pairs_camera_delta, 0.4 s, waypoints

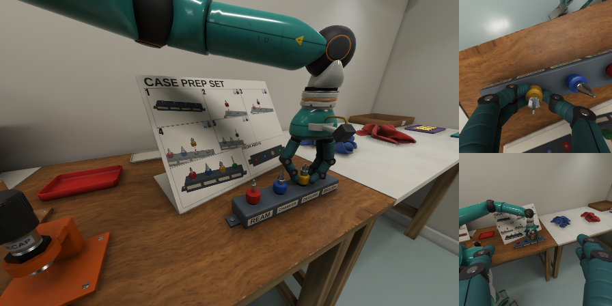R 298 -131 -191, -19 -3 98, 98 -4 19, 126, tips 0 -75 146, 12 74 147, -12 74 147. L 165 50 346, 1 92 39, -99 5 -10, 18, tips 0 18 145, 12 -16 146, -12 -17 147. Head 41 22. Camera 236, 0 -92 -38

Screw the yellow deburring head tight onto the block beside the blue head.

R: position x=+0 y=+0 z=+0 rotation rx=+0.0 ry=-0.1 rz=+0.0 | L: position x=+0 y=-1 z=+0 rotation rx=+0.0 ry=-28.6 rz=-11.8 grip=+8 thumb thumb_x=+0 thumb_y=+5 thumb_z=+0 index index_x=+0 index_y=-5 index_z=+0 middle middle_x=+0 middle_y=-5 middle_z=+0
